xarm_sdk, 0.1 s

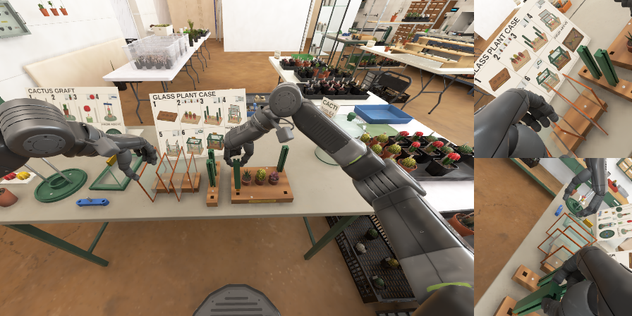R 444 -6 193, 1 2 -100, -1 100 2, 4, tips 15 36 123, 15 63 125, 6 45 63, -10 43 56, -22 42 51. L 419 263 202, 0 0 -100, -94 33 0, 48, tips 15 -15 124, 21 -78 126, 4 -78 126, -12 -78 122, -28 -81 109. Base. Head -1 40. Camera 109 0 537, 72 -1 -69, -1 -100 0
right.set_servo_cartesian([443.7, -5.6, 192.6, 178.9, 0.4, -179.5])
right.set_gripper_position(32)
right.move_thumb(15.0, 35.6, 123.3)
right.move_index(15.2, 63.1, 124.9)
right.move_middle(6.3, 45.3, 62.6)
right.move_ring(-10.0, 43.3, 55.5)
right.move_little(-21.9, 41.6, 50.5)
left.set_servo_cartesian([419.1, 262.9, 201.7, 180.0, 0.1, -109.4])
left.set_gripper_position(423)
left.move_thumb(15.0, -15.2, 124.4)
left.move_index(21.2, -77.5, 125.8)
left.move_middle(3.6, -78.4, 125.6)
left.move_ring(-12.4, -78.2, 121.9)
left.move_little(-27.8, -80.6, 109.5)
base.move(0.0, 0.0, 0.0)
head.move(-0.7, 40.1)

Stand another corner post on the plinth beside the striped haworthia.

right.set_servo_cartesian([443.5, -6.7, 180.5, 179.4, -0.2, -179.0])
right.set_gripper_position(0)
right.move_thumb(20.4, 74.4, 101.4)
right.move_index(24.4, 22.1, 100.8)
right.move_middle(6.2, 45.3, 62.5)
right.move_ring(-10.1, 43.6, 55.4)
right.move_little(-21.5, 41.7, 50.5)
left.set_servo_cartesian([419.2, 263.2, 201.5, 179.9, 0.1, -109.4])
left.set_gripper_position(424)
left.move_thumb(15.1, -14.8, 124.5)
left.move_index(21.3, -77.4, 125.8)
left.move_ring(-12.4, -78.3, 121.9)
left.move_little(-27.8, -80.8, 109.5)
